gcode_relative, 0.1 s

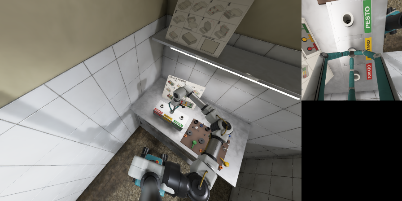R 562 -49 167, 0 0 -100, -56 83 0, 18, tips 0 -15 199, 14 8 199, -13 8 199. Base. Camera 50 16 1095, 51 17 -85, 31 -95 0

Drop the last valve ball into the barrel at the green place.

G91 G1 X-3.1 Y-16.8 Z6.1 A0.0 B0.0 C0.6 S22.8
